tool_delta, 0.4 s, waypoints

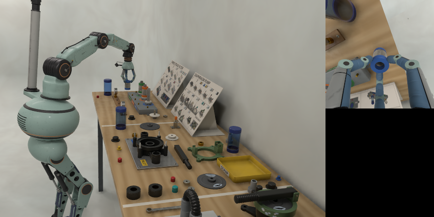R -243 541 2389, 0 100 -1, 64 1 77, 38, tips 0 -27 146, 23 14 146, -24 13 146. Base. Camera 641, 2 30 95, 100 -5 0

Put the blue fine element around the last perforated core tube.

R465483413500500491485t500512496i485491493m516492493 B500500500
